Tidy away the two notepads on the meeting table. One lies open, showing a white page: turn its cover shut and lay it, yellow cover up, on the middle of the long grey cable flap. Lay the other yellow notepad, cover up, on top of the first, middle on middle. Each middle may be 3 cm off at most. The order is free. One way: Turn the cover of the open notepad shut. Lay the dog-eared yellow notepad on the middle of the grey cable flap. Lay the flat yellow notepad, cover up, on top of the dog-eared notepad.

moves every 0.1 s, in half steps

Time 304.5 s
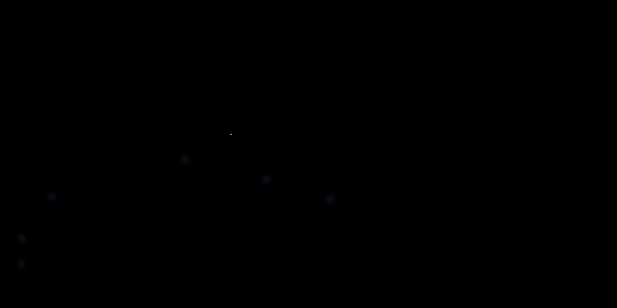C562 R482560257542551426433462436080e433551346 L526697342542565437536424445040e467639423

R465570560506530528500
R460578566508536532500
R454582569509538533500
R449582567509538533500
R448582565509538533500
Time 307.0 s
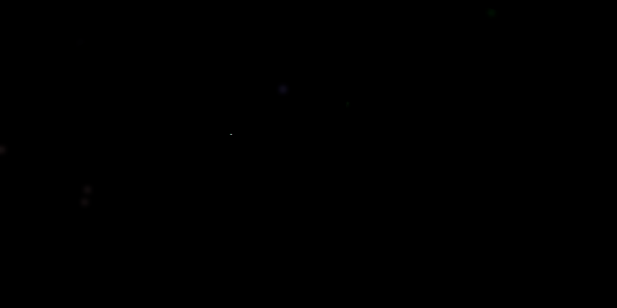C562 R453601282462563432435429471080e450571367 L526697342542565437536424445040e467639423

R489498494
R489498494
R491496495
R491496495
R490496493
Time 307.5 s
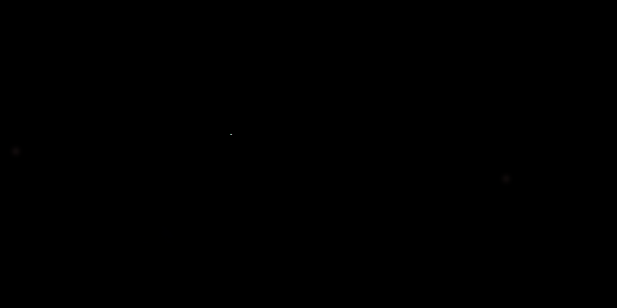C562 R451601281462563432435429471080e449571366 L526697342542565437536424445040e467639423

R488496492
R487496491
R486496489
R487496491
R487498491
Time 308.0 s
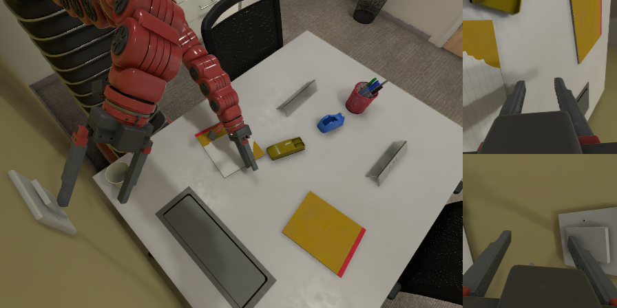C562 R451601281462563432435430471079e448571365 L527697343542565437536424445040e467639423

R484498490
R496498500
hold
hold
hold
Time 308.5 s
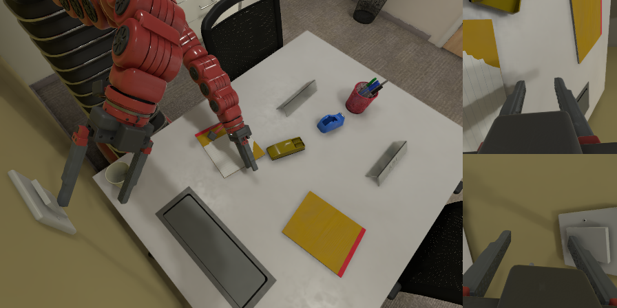C562 R451601281461563432435429471080e448572366 L526697342542565437536424445040e467639423

hold
hold
R507496510
R521492521
R536486532500500496500
R545478532499498492500
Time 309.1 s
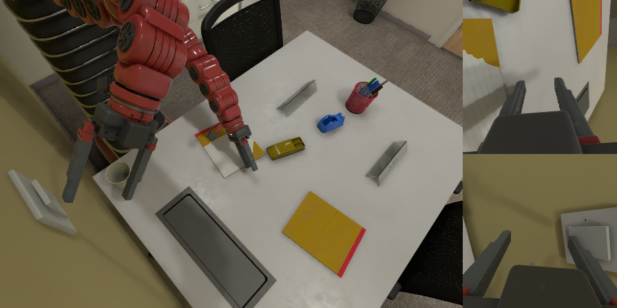C562 R453601283462563432435430471080e450571367 L526697342542566437536424445040e467639423

R549466515498494481500
R548450494498492470500 L498498501
R547436472496490462500
R545428460495488456500
R547422454495486454500e479436472
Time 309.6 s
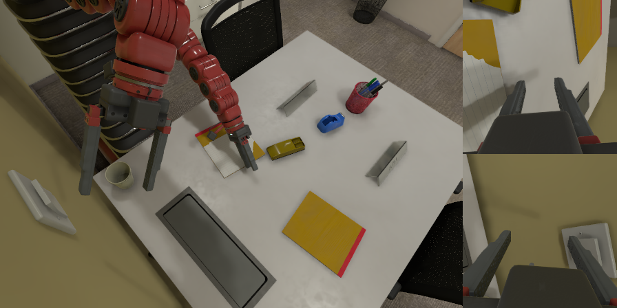C562 R463592282477567430424442469080e450563367 L526697342542565437536424445040e467639423

R547420454496484451500e474436472
R548418456496484451500e473434475 L498496501
R548418456496486451500e471434474 Le502494495
R550416455493486450500e471440469 Le502496495
R547418454494486452500e468458459 Le502498495
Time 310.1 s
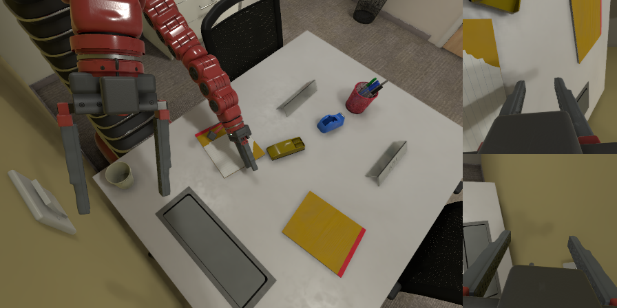C562 R473576273507568427413468463080e445550361 L526696342542565437536424445040e467638423

R547416454493486450500e466474449 Le502498495
R546418457494484452500e466480445 Le502498495
R544424461495486456500e468484449 Le503498497
R535434466494488463500e472488453 Le502498495
R523454479497492475500e483496468
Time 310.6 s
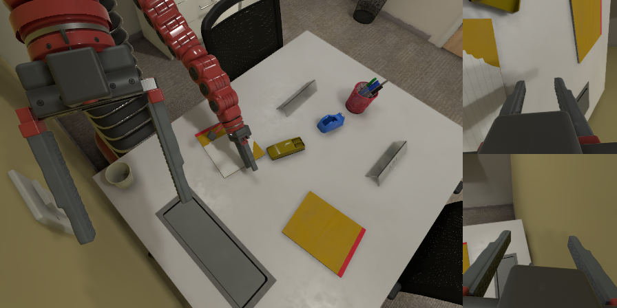C562 R483561264533560427411494455080e439545352 L526697342542566437536424445040e467638423

Re489500481 Le502496495
hold
R501498502499498498500
hold
hold
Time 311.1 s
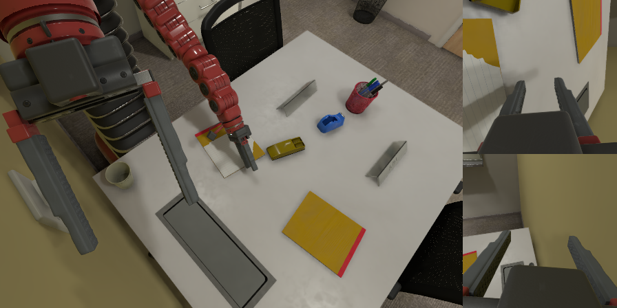C562 R484558262538557427411499454080e437545350 L526696342542565437536424445040e468638424

hold
hold
L499508503503500501500
L498518505
L498526505503500503500
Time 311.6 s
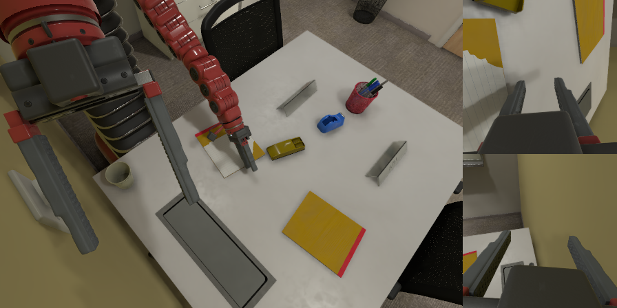C562 R484558262538557427412499453080e437545350 L526699343541566438536425444040e468638423

L494526507506500504500
L485520520512500508500
L471518542519500513500
L454516569528500518500
L441516593535500524500
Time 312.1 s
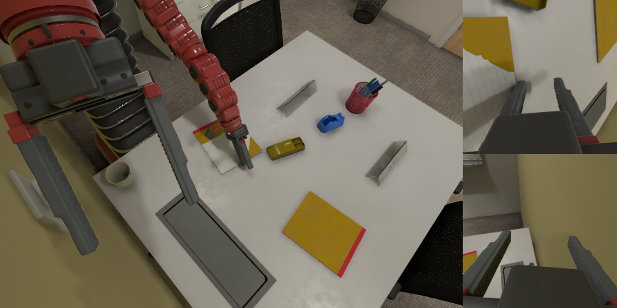C562 R484558262538557427412499453080e437545350 L522702348536575445541434437039e468638424

L432518607538500525500e484510547
L427516614534500522500e478514554
L427514614525500517500
L428512614518500511500
L438508601
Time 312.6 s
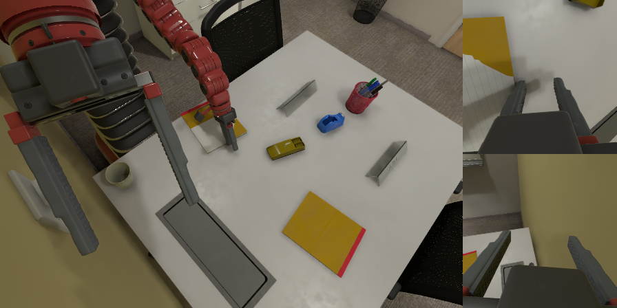C562 R484558262538557427412499453080e437545350 L509703369528586458547450428039e462641437

L448506583
L463504559
L477500537
L486484522500500500500
L490468516494500496500
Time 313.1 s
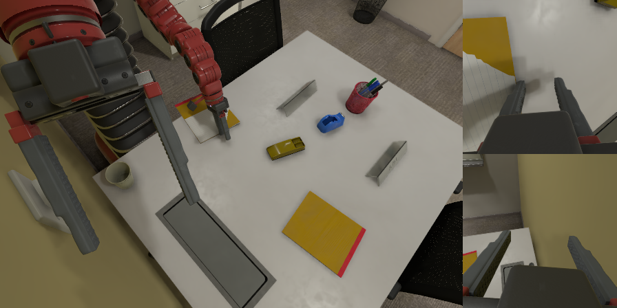C562 R484558262538557427412499453080e437545350 L503702378527587459548451427040e457643447

L487462519488500492500
L481470531483500488500
L467480552475500483500
L451492577469500479500e420522635
L442492590461502476500
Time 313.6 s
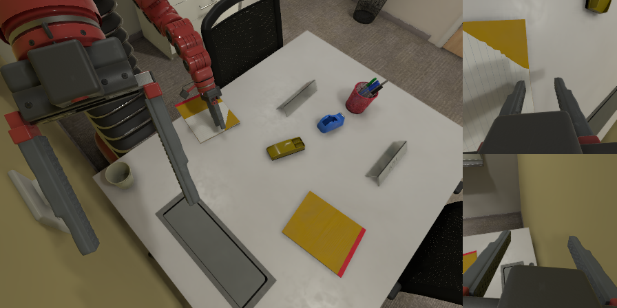C562 R484558262538557427412499453080e437545350 L498698387535577447542437435040e448646462

L433494599458502475500
L431494604457502473500
L429492605457502473500
L429490605456502471500
L430492606456500471500
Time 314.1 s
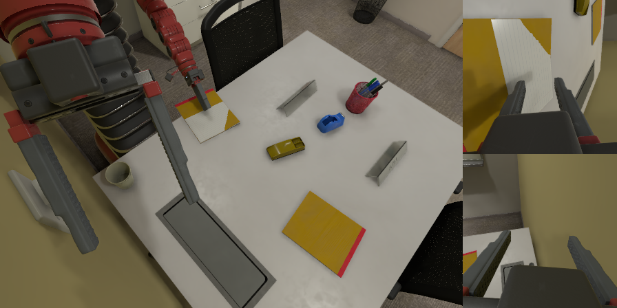C562 R484558262538557427412499453080e437545350 L484697406545553428529415455040e429646493

L429492611456500471500
L431490610456500471500
L436492606459500472500
L444496595462500473500
L458514572465500476500e479536521
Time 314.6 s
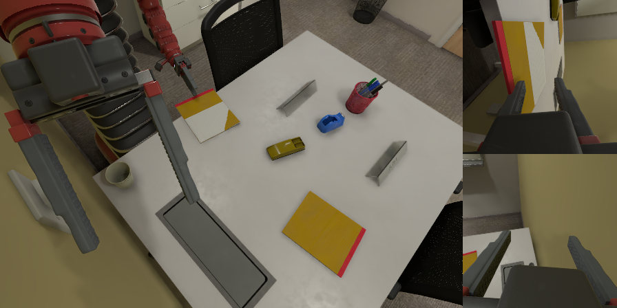C562 R484558263538557427412499453080e437545350 L472696427552524418513403480040e418645513

L470532546469500479500
L481546522473500484500
L488550508478500486500
L498542490482502489500
L508528474
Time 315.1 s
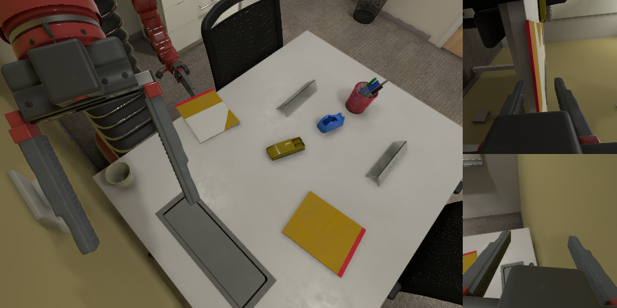C562 R484558262538557427412499453080e437545350 L470705430553504415502400497040e419656506

L519514460494500496500
L527504453
L524500461
L516498473
hold
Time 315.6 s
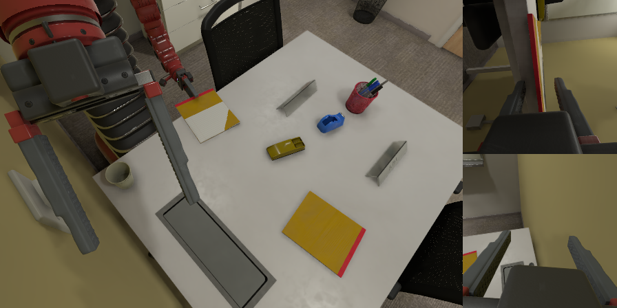C562 R484558262538557427412499453080e437545350 L474706423553501415501400499040e423660496

hold
hold
hold
L498498501500500500460
hold
hold
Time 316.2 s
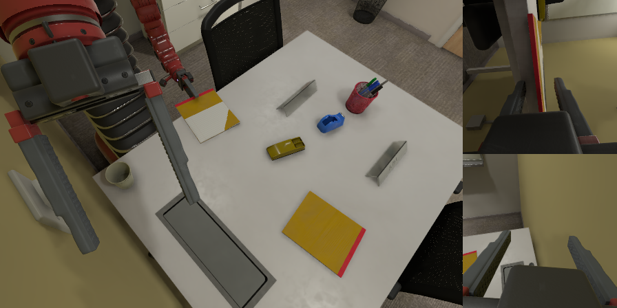C562 R484558262538557427412499453080e437545350 L474706422553502415501400498032e423660496

hold
hold
hold
hold
hold
L500488500
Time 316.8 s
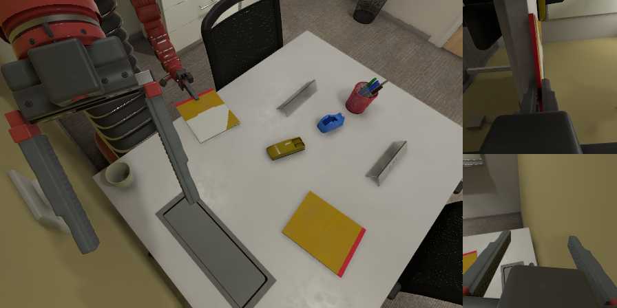C562 R484558262538557427412499453080e437545350 L474706422553502415501400498005e423660496

L500466500
L501438497
L502412490
L503398481500502500500
L506400455501502502500
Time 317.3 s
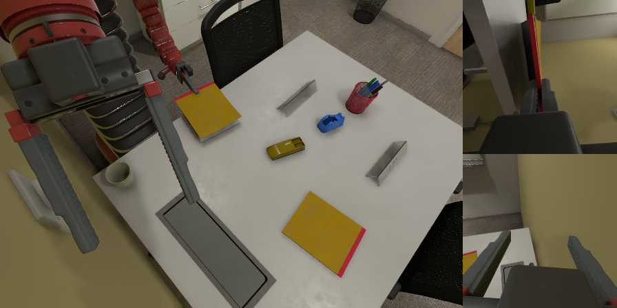C562 R484558263538557427412499453080e437545350 L475693421553503416502400497005e421654505

L510414430503502503500
L515434397508502503500
L518454375511504506500
L522464360512504508500
L524468355514504507500
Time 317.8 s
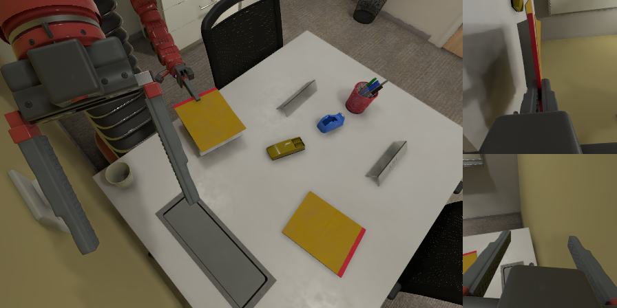C562 R484558262538557427412499453080e437545350 L479682399552511415506401491005e421651498

L525470352515504509500
L524470353515504509500
L524470353515504509500
L524470353515504509500
L524470353515504509500
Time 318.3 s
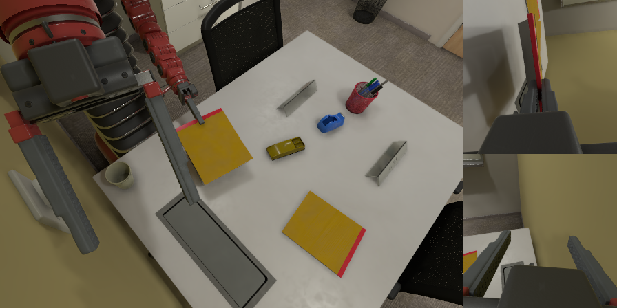C562 R484558262538557427412499453080e437545350 L484677370550522416510402481005e424653473

L524468353515504509500
L522470354513504509500
L520472359513504509500
L516476381512504508500
L511478407509504505500e525472399
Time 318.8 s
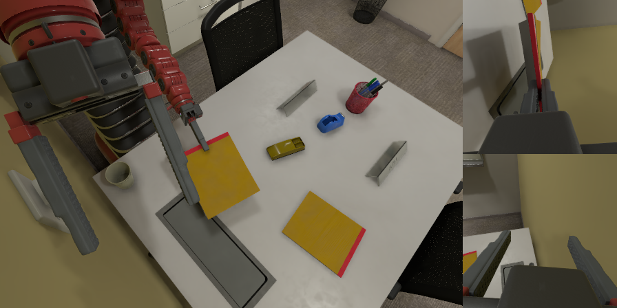C562 R484558262538557427412499453080e437545350 L489672343547532418515405472005e428649442

L503486444e519482441
Le515492469
hold
hold
hold
hold
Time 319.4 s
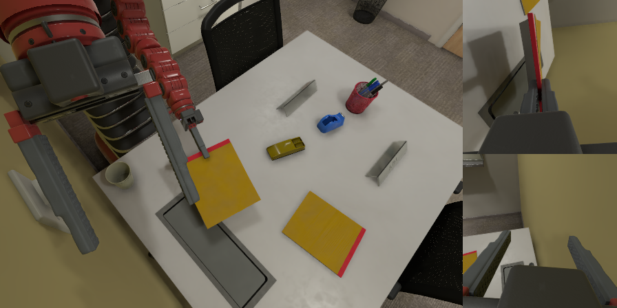C562 R484558262538557427412499453080e437545350 L490671338546534418516406470005e429647435

L498496501
R498500501
R497506503e502506499 Le502506495
R497512503e502512499 Le500510496
R497518503e502518499 Le499516494
R498522501e502522499 Le499518494
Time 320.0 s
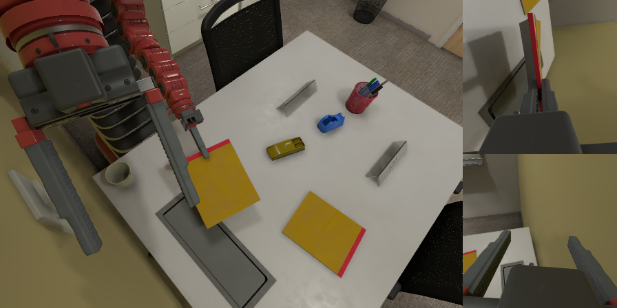C562 R484560262538557427412499453080e437547350 L489671338545534418516406470005e429648435

R498528501e502528499 Le499522492
R499532503e502534499 Le499524492
R499538503e502540499 Le498528490
R499542503e502542499 Le498530490
R496546502e502546499 Le497532488
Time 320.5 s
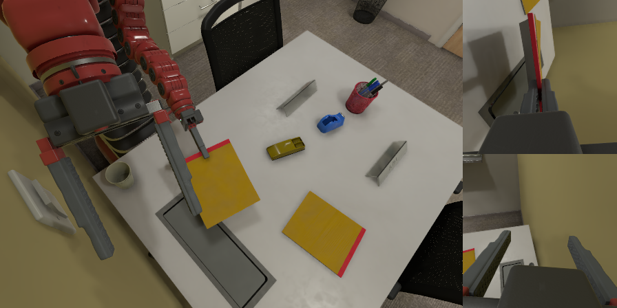C562 R484567262538557427412499453080e437554350 L489671338545534418516406470005e428653434

R496548502e502550499 L500494500e498532486
R497552503e502554499 Le498532486
R499554503e502556499 Le500532485
R499556503e501558497 Le500532485
R498556501e501556497 Le500532485
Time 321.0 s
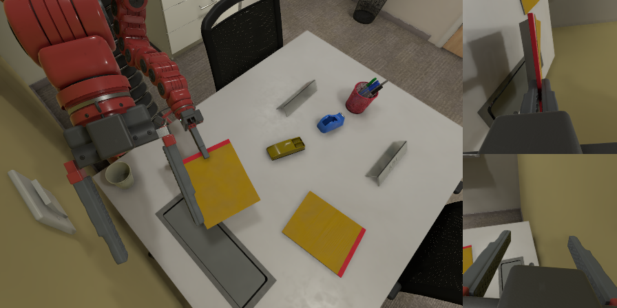C562 R484579262538557427412499453080e437565350 L489671338545534418516406470005e427659432

R496552502e501554497 Le502532484
R498550501e502550499 Le502532484
R499548503e502550499 Le502532484
R499550503e502550499 Le503532481
R499550503e502552499 L501494502e503532481
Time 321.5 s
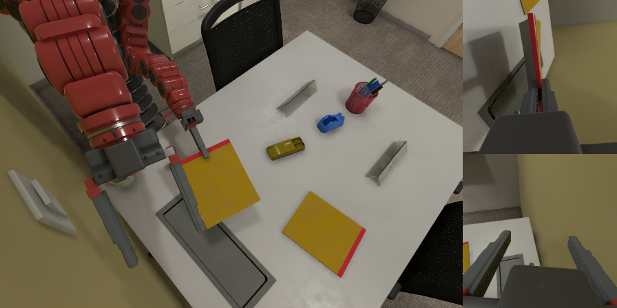C562 R484590262538557427412499453080e437576350 L490671338546534418516406470005e427665429

R497552503e502554499 Le504532480
R499550503e502552499 Le504532480
R497550503e502552499 Le506532480
R499548503e502548499 Le508532479
R498546501e502546499 Le508532479
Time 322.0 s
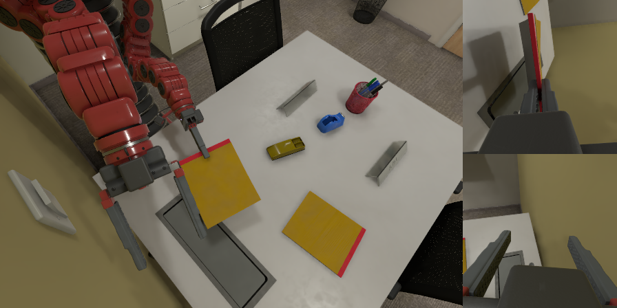C562 R484600262538557427412499453080e437587350 L490670338546534418516406470005e427671425

R498542501e502542499 L498500501e508532479
R498538501e502540499 Le507528481
R497534503e502536499 Le508522483
R499528503e502530499 Le507516486
R499524503e502524499 Le506514489
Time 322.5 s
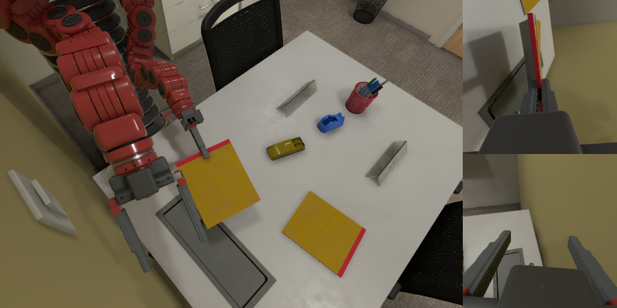C562 R484607262538557427412499453080e437594350 L490671338545534418516406470005e428676422

R499518503
R499512503e502514499 Le503508492
R499506503e503510501
hold
hold
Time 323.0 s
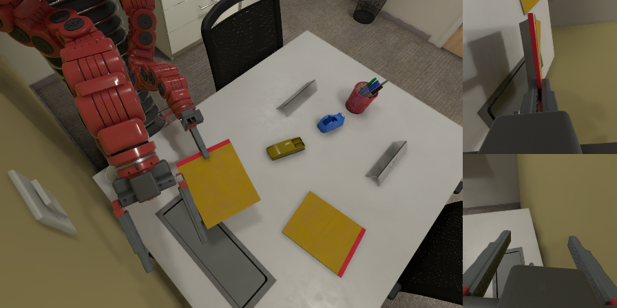C562 R484610262538557427412499453080e437597350 L490671338546534418516406470005e429677421

hold
hold
L498498481500498500500
L496500458500496500500
L496500423501492502500
L495500397501490502500
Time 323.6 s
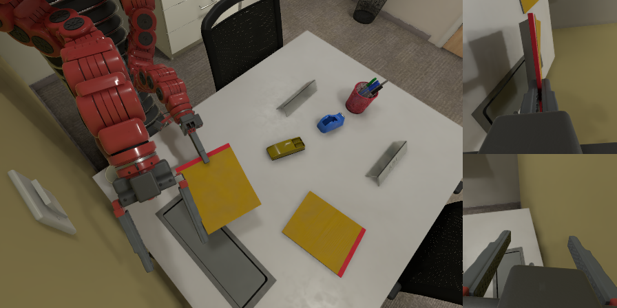C562 R484610262538557427412499453080e437597350 L490671332547535419517406470005e428676417

L492500376501488502500e502466407
L490496366500488500500e509462404
L489496364500488500500e518460404
L489498364501488502500
L489506380501490502500
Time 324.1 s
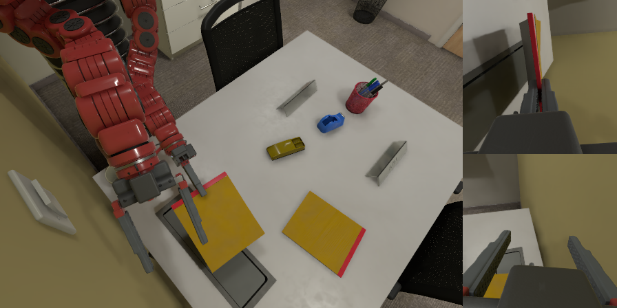C562 R484610262538557427412499453080e437597350 L489672306554537424521407470005e429668398

L490516401501492502500
L491536436503496503500
L491556467504498505500
L491568491505498506500
L492576506508498507536
